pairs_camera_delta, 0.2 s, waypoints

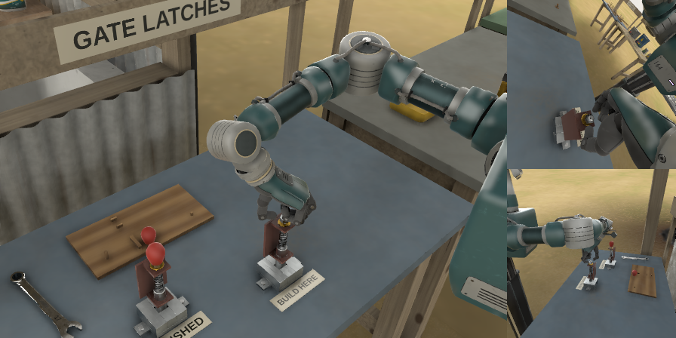R 59 100 983, -6 80 60, 100 0 9, 17, tips 17 25 106, 17 70 108, 6 43 74, -10 40 66, -21 39 60. Base. Camera 837, 5 -79 -61

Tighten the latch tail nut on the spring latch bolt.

position x=+2 y=+0 z=+1 rotation rx=+1.9 ry=-20.0 rz=-15.7 grip=+1 thumb thumb_x=+0 thumb_y=+0 thumb_z=+0 middle middle_x=+0 middle_y=+0 middle_z=+0 ring ring_x=+0 ring_y=+0 ring_z=+0 little little_x=+0 little_y=+0 little_z=+0 | base forward=+1 left=+0 turn_left=+0.0
